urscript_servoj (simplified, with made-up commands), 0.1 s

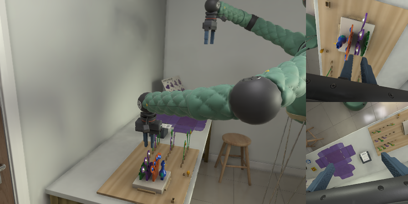R joints 114 42 -90 116 -67 96 -105, 633 -107 664, 0 0 -100, 0 100 0, 110. L joints 63 73 -80 105 85 -70 -49, 689 497 213, 3 -15 -99, 98 19 0, 19. Torso joints 859. Camera 198 1367 688, 46 -84 -26, -87 -49 3
right: servoj([1.9983, 0.7381, -1.5751, 2.0207, -1.1671, 1.6834, -1.8358])
right: rq_move(0)
left: servoj([1.1029, 1.2808, -1.3988, 1.8240, 1.4863, -1.2271, -0.8566])
left: rq_move(211)
set_torso([0.859])

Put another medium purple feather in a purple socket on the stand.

right: servoj([1.9975, 0.7385, -1.5756, 2.0195, -1.1677, 1.6833, -1.8374])
left: servoj([1.1328, 1.2517, -1.3962, 1.8597, 1.4765, -1.2708, -0.7886])
left: rq_move(207)
